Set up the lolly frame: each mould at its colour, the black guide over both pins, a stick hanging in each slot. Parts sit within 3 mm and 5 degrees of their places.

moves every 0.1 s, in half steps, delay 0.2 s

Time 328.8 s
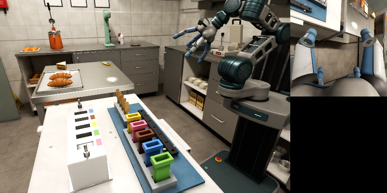C524 R555537478437573527524485596160t500407658i593500658m500593658r407500658e654516464

hold
B504500500
B514500498
B528500497
B540500495
B550500493
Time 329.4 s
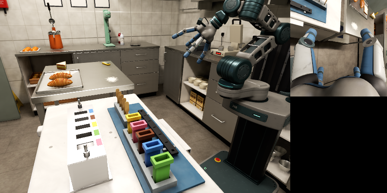C524 R548536474437573527525485596160t500407658i593500658m500593658r407500658e649516461

B557499492
B560499492
B560500494
B557500495
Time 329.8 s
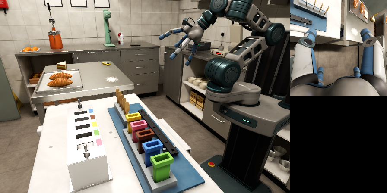C524 R527537462438573529527485595160t500407658i593500658m500593658r407500658e629516448

B551500494
B541500494
B529500496
B516500498
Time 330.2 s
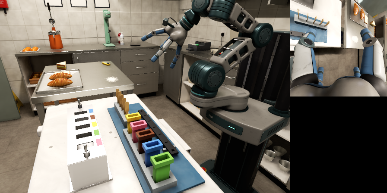C524 R511537453439573530528485595160t500407658i593500658m500593658r407500658e610516436

hold
hold
hold
hold
